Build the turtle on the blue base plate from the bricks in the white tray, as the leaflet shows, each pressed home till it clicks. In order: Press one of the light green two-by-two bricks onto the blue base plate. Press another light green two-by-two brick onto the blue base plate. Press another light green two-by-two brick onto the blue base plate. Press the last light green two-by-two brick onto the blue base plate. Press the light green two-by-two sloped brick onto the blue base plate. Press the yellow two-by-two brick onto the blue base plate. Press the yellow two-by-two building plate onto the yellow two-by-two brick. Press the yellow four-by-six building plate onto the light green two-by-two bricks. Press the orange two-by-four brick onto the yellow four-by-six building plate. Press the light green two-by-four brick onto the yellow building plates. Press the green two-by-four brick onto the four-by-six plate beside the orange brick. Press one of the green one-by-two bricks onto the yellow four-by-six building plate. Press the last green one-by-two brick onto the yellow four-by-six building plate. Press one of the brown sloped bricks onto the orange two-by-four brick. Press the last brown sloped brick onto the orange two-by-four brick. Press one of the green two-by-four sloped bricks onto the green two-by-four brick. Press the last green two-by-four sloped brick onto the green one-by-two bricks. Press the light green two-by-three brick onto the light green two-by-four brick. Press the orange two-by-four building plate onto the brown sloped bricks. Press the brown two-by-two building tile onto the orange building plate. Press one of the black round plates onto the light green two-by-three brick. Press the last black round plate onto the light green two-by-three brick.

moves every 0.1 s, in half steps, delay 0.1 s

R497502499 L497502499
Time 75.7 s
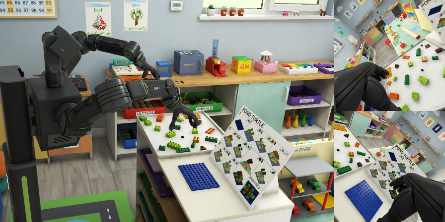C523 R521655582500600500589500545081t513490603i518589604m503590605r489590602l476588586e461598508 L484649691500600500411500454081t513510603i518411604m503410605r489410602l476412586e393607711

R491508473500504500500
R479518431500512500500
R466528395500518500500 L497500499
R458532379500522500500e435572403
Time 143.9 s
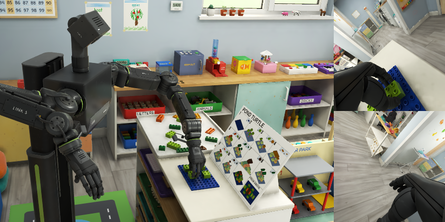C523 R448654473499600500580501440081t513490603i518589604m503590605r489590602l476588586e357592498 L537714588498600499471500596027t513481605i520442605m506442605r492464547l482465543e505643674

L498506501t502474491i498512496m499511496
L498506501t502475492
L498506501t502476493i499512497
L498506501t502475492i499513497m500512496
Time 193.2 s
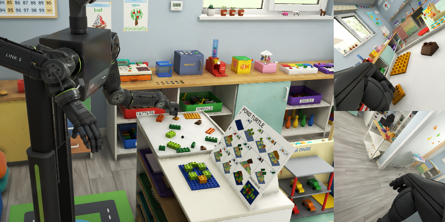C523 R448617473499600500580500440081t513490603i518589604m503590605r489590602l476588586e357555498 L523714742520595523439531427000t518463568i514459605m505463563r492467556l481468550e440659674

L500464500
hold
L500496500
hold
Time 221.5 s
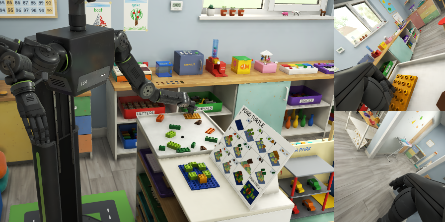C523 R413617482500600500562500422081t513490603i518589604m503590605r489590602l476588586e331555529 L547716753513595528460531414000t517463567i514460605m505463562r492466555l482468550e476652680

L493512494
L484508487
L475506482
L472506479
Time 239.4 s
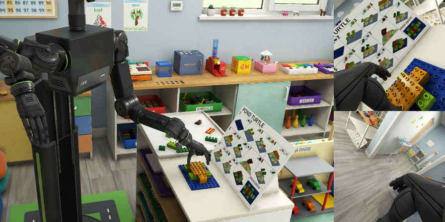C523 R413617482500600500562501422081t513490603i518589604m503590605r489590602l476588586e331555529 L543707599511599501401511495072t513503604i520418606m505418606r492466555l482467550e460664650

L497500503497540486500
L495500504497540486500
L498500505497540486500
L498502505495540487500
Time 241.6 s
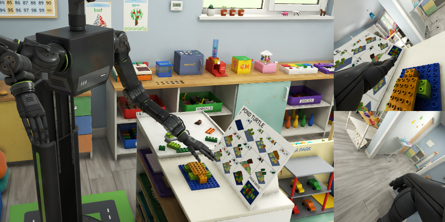C523 R413617482500600500562501422081t513490603i518589604m503590605r489590602l476588586e331555529 L543706599526595485417530546028t557420566i522382585m504377591r484388590l467412583e466658675

Lt495504504i495519515m499517510r502504503l500494495
Lt495517510i492546523m499557513r502537517l502513508
Lt487529510i494566517m501581486r505574503l509549510
Lt478537502i498557505m502565464r506574470l514565485
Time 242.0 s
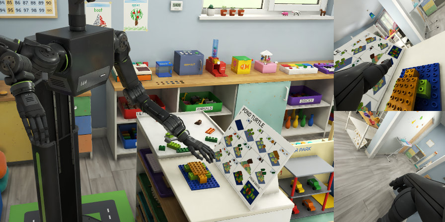C523 R413617482500600500562501422081t513490603i518589604m503590605r489590602l476588586e331555529 L543706599526595485417530546000t545424572i515413605m502415605r486404598l467408580e466658675

Lt477531495m502531464r504547458l512550467
Lt484521496i501513497r502514470l508520470
Lt491511497i500504499m501502494l503503488
Lm500500496r500500495l501500495
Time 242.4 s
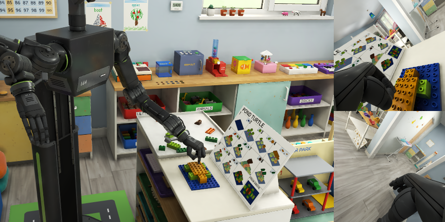C523 R413617482500600500562501422081t513490603i518589604m503590605r489590602l476588586e331555529 L543706599526595485417530546000t521459570i515458605m505463566r491466559l481468554e466658675

L498506501499500498500t498502498
L498514501m500500498
L498524501t499501499i500501500
L498528501l500500499
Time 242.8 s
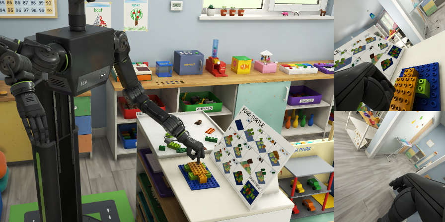C523 R413617482500600500562501422081t513490603i518589604m503590605r489590602l476588586e331555529 L543707599527595485417531546000t518462568i514459605m505463563r491466556l481468551e466658674

L498526501501502497500
L499522503
L501518502
L501518502500500500500
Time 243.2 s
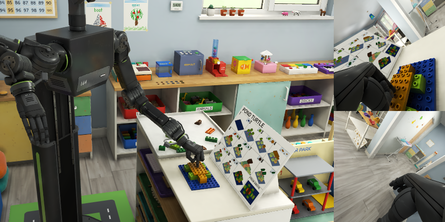C523 R413617482500600500562501422081t513490603i518589604m503590605r489590602l476588586e331555529 L543711599528595485418531547000t518463567i515460604m505464563r491466556l481468550e465659673

L501518502
L499524503
L501528502
L501532502i500498501
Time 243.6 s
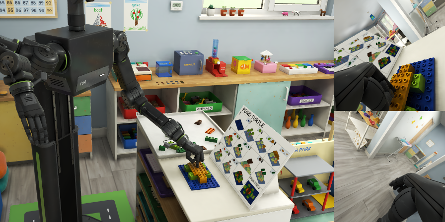C523 R412617482500600500562500422081t513490603i518589604m503590605r489590602l476588586e331555529 L543712599528595484418532547000t518463567i514460605m505464563r491466556l481468550e465659672

L501532502
L501536502
L503538501
hold
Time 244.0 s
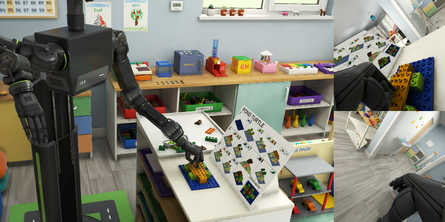C523 R412617482500600500562500422081t513490603i518589604m503590605r489590602l476588586e331555529 L543712599529594484418533547000t518463567i514459605m505464563r491466556l481468550e464660671

L504532500
L504524500
L504512500i499500500
L503500501i499500500
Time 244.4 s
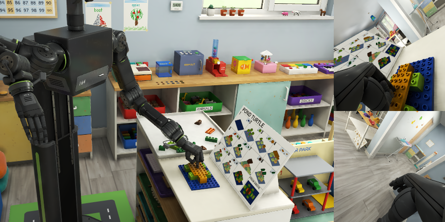C523 R412617482500600500562500422081t513490603i518589604m503590605r489590602l476588586e332555529 L543712599529594484418533547000t518463567i514459605m505464563r491466556l481468550e464660671

L505484507
L510466515
L512460519i500501500e523478536
L506472515e518484527
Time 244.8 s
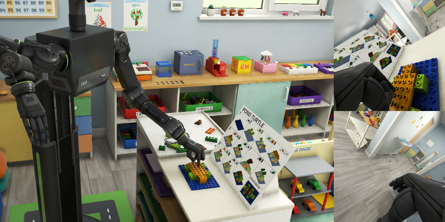C523 R413617482499600500562501422081t513490603i518589604m503590605r489590602l476588586e331555529 L544709600528595485418531547000t518463567i514459605m505464563r491466556l481468550e465659674

hold
hold
Li500499500
hold
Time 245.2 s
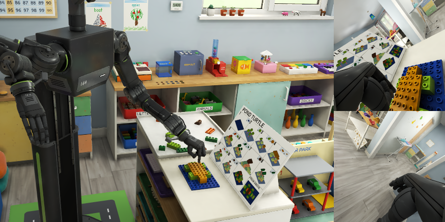C523 R413617482500600500562501422081t513490603i518589604m503590605r489590602l476588586e331555529 L544706602528595485418531547000t518463567i515460604m505464563r491466556l481468550e467657677

hold
Lt500500506i499492502m500500503
Lt498507524i500477504m499496518
Lt496527536i502463502m499477536
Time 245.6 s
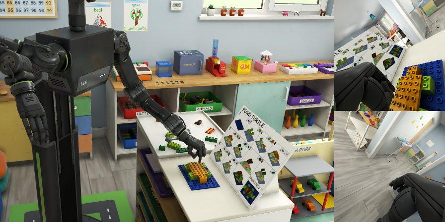C523 R413617482500600500562501422081t513490603i518589604m503590605r489590602l476588586e331555529 L544706602528595485418531547000t518463571i514455606m505464565r491466556l481468550e467657677

Lt496543529i503462499m500456538l501500500
Lt497539513i505473496m501453523
Lt499524500i504486497m501470506
Lt499510498m501485500
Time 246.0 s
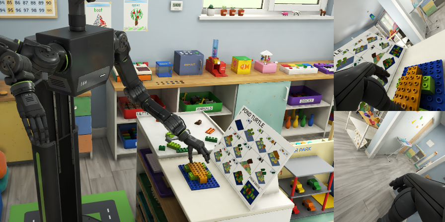C523 R413617482500600500562501422081t513490603i518589604m503590605r489590602l476588586e331555529 L544706602528595485418531547075t513504605i518414605m505419606r491466556l482468550e467657677

hold
Lm500497500
L495502509t500493501i500504501m500504499
L479498528502498504500t500487501i500509501m500510499
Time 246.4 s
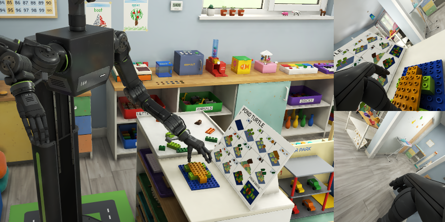C523 R413617482500600500562501422081t513490603i518589604m503590605r489590602l476588586e331555529 L544706602528595485418531547081t513510603i520411604m505411606r491466556l482468550e467657677

L460496551503494507500t500485501i500512501m500512500
L442494575504492509500t500488500i500512500m500513500
L432496592505490511500t500495500i500511500m500512500
L426498605507490512500t500495500i500504500m500505500
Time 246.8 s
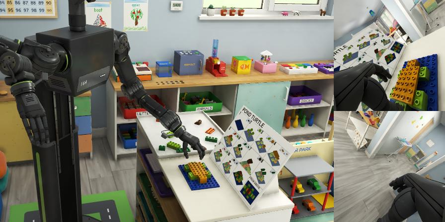C523 R413617482500600500562501422081t513490603i518589604m503590605r489590602l476588586e331555529 L538705610524596487415527545056t513494605i519425606m505426605r491466556l482468550e463655683

L427500612507490512500i500504500m500504500
L428502615507490512500t500491500r500500499l500499500
L431502617505490511500t499500500i501500500m500501500e445432587
L434502620505490511500t500497500i500502500m500502500
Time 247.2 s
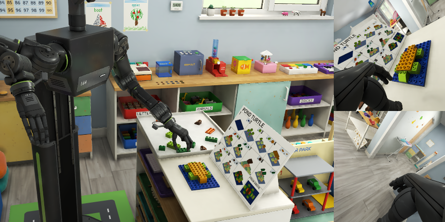C523 R413617482500600500562501422081t513490603i518589604m503590605r489590602l476588586e331555529 L525705629518598492411520541044t513488605i519431606m505431605r491466555l482467550e453648698

L439502622505490511500t500502500i500501500m500501500
L442502623505492511500
L447502625505492511500r500500501
L450502626506492509500t500501500
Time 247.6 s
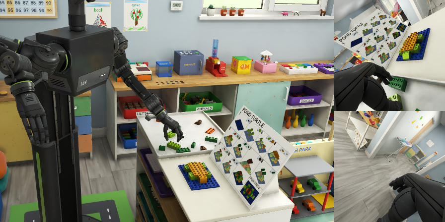C523 R413617482500600500562500422081t513490603i518589604m503590605r489590602l476588586e331555529 L514704650512599494408514536044t512489605i520431606m505432605r491466555l482467550e444635711

L455502628506492509500
L458502631506492509500
L465502631504494509500e451430524
L471504626503494507500e424468498
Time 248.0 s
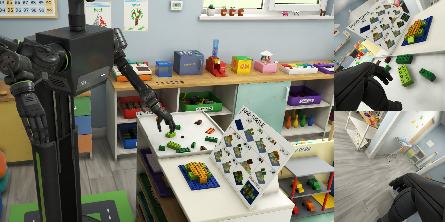C523 R412617482500600500562500422081t513490603i518589604m503590605r489590602l476588586e331555529 L507704671507600497406508533045t512489605i520431606m505432605r491466556l482467550e436621719

L475502620502494506500e405498478
L478500621503494503500e407512468
L479498625503496503500e428512471
L483500630502496504500e452508478
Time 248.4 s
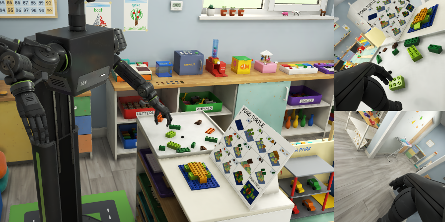C523 R412617482500600500562500422081t513490603i518589604m503590605r489590602l476588586e331555529 L502704692504600499405504530045t512489605i520431606m505432605r491466556l482467550e423618718

L489500632502496504500e472512483
L494500634e479530476
L496500635502498504500e489552468
L500500627e506560467
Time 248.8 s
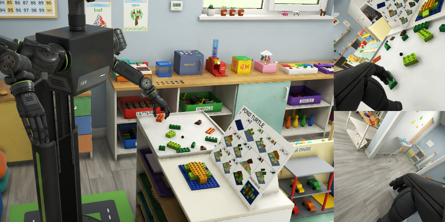C523 R412617482500600500562500422081t513490603i518589604m503590605r489590602l476588586e331555529 L500704715501600499404501528045t512489605i520431606m505432605r491466556l482467550e417620714

L500502617e522556474
L503502598e532538487
L504504580503498501500
L504504552
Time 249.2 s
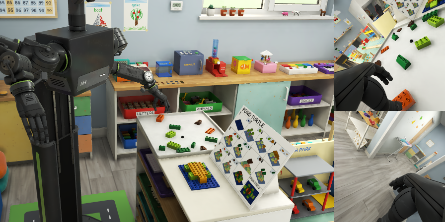C523 R412617482500600500562500422081t513490603i518589604m503590605r489590602l476588586e331555529 L500703734501600499404501527045t512489605i520431606m505432605r491466556l482467550e420630709

L502502527
hold
hold
L502502499
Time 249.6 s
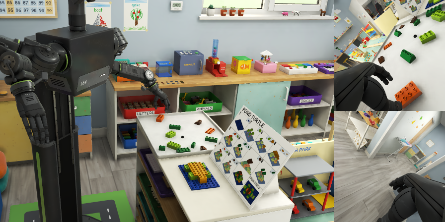C523 R413617482500600500562500422081t513490603i518589604m503590605r489590602l476588586e331555529 L500703739500600500404500527045t512489605i520431606m505432605r491466556l482467550e423632710

hold
L500512496
L499532487
L497550482
L498556486
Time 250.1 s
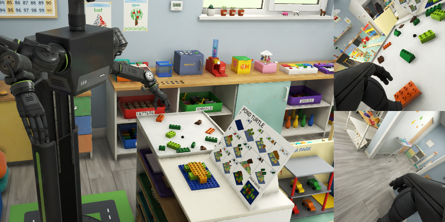C523 R412617482500600500562500422081t513490603i518589604m503590605r489590602l476588586e331555529 L500705739500600500404500527045t512489605i520431606m505432605r491466556l482467550e423632709

L501554491501502502500
L501546497
L502536499
hold
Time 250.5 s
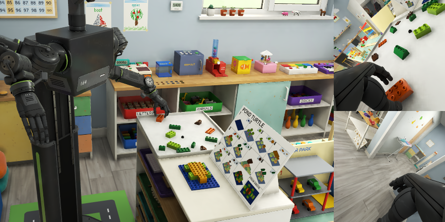C523 R412617482500600500562500422081t513490603i518589604m503590605r489590602l476588586e331555529 L500714737500600500404500527045t512489605i520431606m505432605r491466556l482467550e426637707

hold
hold
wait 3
L502504499
hold
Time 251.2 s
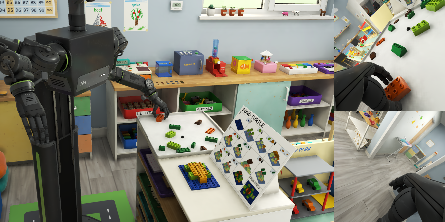C523 R412617482500600500562500422081t513490603i518589604m503590605r489590602l476588586e331555529 L500716737500600500404500527045t512489605i520431606m505432605r491466556l482467550e428638706

hold
hold
Lt500496500i500504500m500504500
Lt500490500i500510500m500510500
Lt500496500i500502500m500501500r500500499
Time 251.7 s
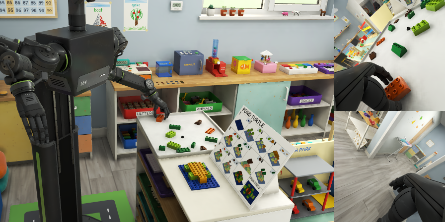C523 R412617482500600500562500422081t513490603i518589604m503590605r489590602l476588586e331555529 L500716737500600500404500527041t512488605i520434606m505434605r491466556l482467550e428638706

Lt501483496i499508498m500507498r500500498l501500499
Lt500498500i500504500m500503500r501500500l501500500
hold
Lt501488498i500506499m500505499r500500499
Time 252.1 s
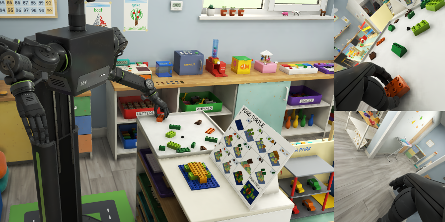C523 R413617482500600500562500422081t513490603i518589604m503590605r489590602l476588586e331555529 L500716737500600500404500527028t513480604i519439605m505439605r492466555l482467549e428638706

Lt503470488i499512496m499511495r499500498l500500498
Lt506459479i498518493m499517492r499500497
Lt505462481
L502498499t505462480i498523492m500521491r500500498l501500498
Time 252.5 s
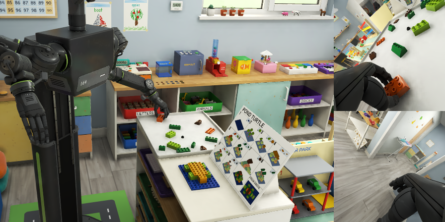C523 R412617482500600500562500422081t513490603i518589604m503590605r489590602l476588586e331555529 L500716737500600500404500527025t513477604i520439605m505439605r491466553l482467548e428638706

L501486497t504464482i498522493m500520492r500500498
L499472498t504467484i498520494m499519493r500500498l500500498
L500456500t504470487i497517495m498516494r500500498l500500498
L500452500t503475491i498514497m498513496r500500498
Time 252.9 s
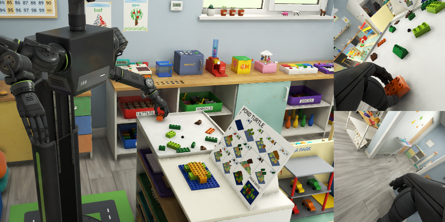C523 R413617482500600500562500422081t513490603i518589604m503590605r489590602l476588586e331555529 L500713736500600500404499527025t512478604i521440605m506439605r492467551l482467546e427637706

L500466500t503479493i498512498m499511497r500499498l500499498
L500484500t502481494i499511498m500510497r500499498
Lt502483495i499510498m500509497
Lt502484496r500499499l500499499
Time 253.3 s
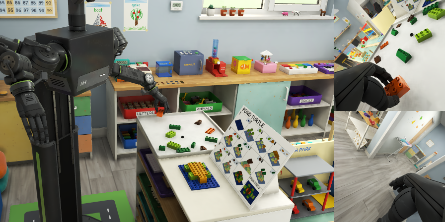C523 R412617482500600500562500422081t513490603i518589604m503590605r489590602l476588586e331555529 L500707737500600500404499527026t513478604i520440606m505439605r492466548l482466544e423634708

Lt502485496i499509498
L501502497t502481494i499510497m500509497r500499499
L510496487500506500500t502478493i498511497m500510497r500499499
L520488475500512500500t503475491i498513497m499512497
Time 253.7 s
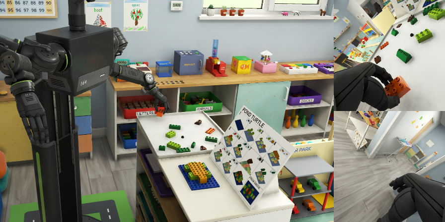C523 R412617482500600500562500422081t513490603i518589604m503590605r489590602l476588586e331555529 L500707736500600500404500528026t513479604i520440605m506440605r492465547l482465543e423634708

L538484455500522500500t503471488i498515496m499514495
L551486439499528498500
L564490418497534499500t503472489e536496514
L571494404497538499500t503474490i499515496m500513495e546498514
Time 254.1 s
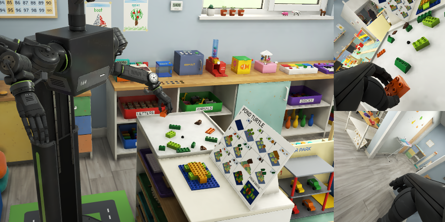C523 R412617482500600500562500422081t513490603i518589604m503590605r489590602l476588586e331555529 L507705729500600500408500539026t513478604i519440605m505440605r492464547l482465543e425633709

L573496393498540501500t502476492i499513497m500512496
L572498389500542500500t502479493i499511497m500510496
L568498386500540500500t501481494i499510497m499509497
L566498385497538499500t501483495i499509498m499508497
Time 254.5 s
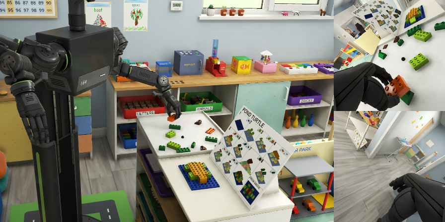C523 R413617482500600500562500422081t513490603i518589604m503590605r489590602l476588586e331555529 L517704713500600500418500557026t513479604i520440605m506440605r492464547l482465543e434634711

L562498382497536499500
L557498380497534499500t502480494i499511498m500510497
L554498379500532500500t502476492i499513497m500512496
L552498378498532501500t502474490i499514496m500513495
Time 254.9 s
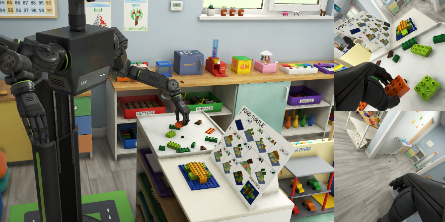C523 R413617482500600500562500422081t513490603i518589604m503590605r489590602l476588586e331555529 L529703691500600499434500575026t513479604i520440605m505440605r492464547l482465543e445636710

L547498375497530499500
L542498375497528499500t502475491m499512496
L537498373499526498500i498513497
L534498372500524500500
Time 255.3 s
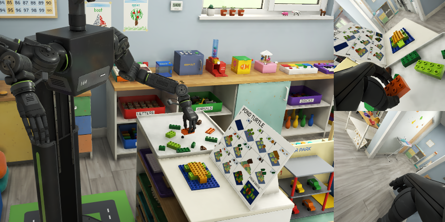C523 R413617482500600500562500422081t513490603i518589604m503590605r489590602l476588586e331555529 L537703670500600499448501586026t513479604i520440605m506440605r492464547l482465543e457639707

L530498371498522501500t503477492i498512497m500511496
L527496370497522499500t503478493i499512497
L522496368497520499500t502479493i499511497m500510497
L517498366497518499500
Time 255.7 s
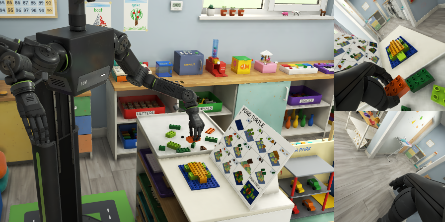C523 R413617482500600500562500422081t513490603i518589604m503590605r489590602l476588586e331555529 L541703651499600499459500591026t513479604i520440605m506440605r492464547l482465543e468643699

L513498367497516499500t502480493
L509498367497514499500t502479493
L505498369500512500500t502478493
L501498368500510500500t502476492i499512497m499511496
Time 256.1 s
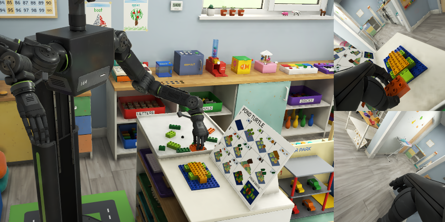C523 R413617482499600500562500422081t513490603i518589604m503590605r489590602l476588586e331555529 L544702626499600499469501595026t513479604i520440605m506440605r492464547l482465543e476647688

L497502376
L495508387497504499500
L494520412
L495530439
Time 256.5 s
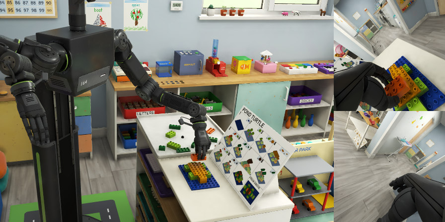C523 R413617482499600500562501422081t513490603i518589604m503590605r489590602l476588586e331555529 L544703605499600499473501596026t513479604i520440605m506440605r492464547l482465543e482651674

L495528467
hold
L498508496
hold
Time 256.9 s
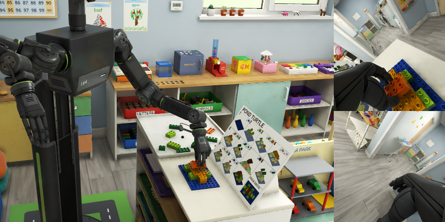C523 R413617482500600500562501422081t513490603i518589604m503590605r489590602l476588586e331555529 L543706599499600498473501596026t513479604i520440605m506440605r492464547l482465543e482653668

hold
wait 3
L497500503
hold
hold
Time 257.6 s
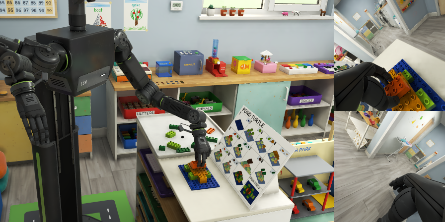C523 R413617482500600500562501422081t513490603i518589604m503590605r489590602l476588586e331555529 L543707599499600498473502596026t513479604i520440605m506440605r492464547l482465543e482653668

hold
L499508503502502499500
L498512501504502498500
L498512501
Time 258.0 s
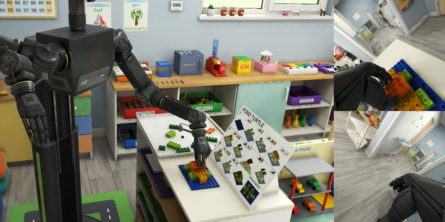C523 R413617482500600500562501422081t513490603i518589604m503590605r489590602l476588586e331555529 L543707599500600499473501596026t513479604i520440605m506440605r492464547l482465543e482653668

L498508501
L499508503
L499508503
L499508503
